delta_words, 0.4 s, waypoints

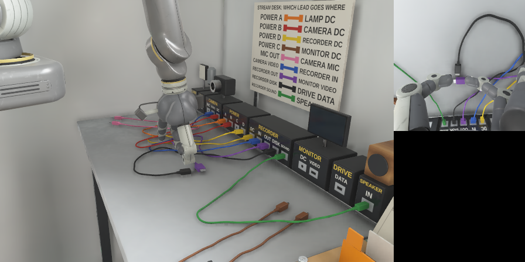R -33 357 806, 11 99 7, -30 -3 95, 24, tips 0 -26 158, 30 124 157, 0 22 160, -30 124 157. Base. Camera 1267, 0 34 94, 100 0 0

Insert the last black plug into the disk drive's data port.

R left 6 down 48 near 3 ccw 4 open 1t500501500i500501499m500501500r500501499 B500500500
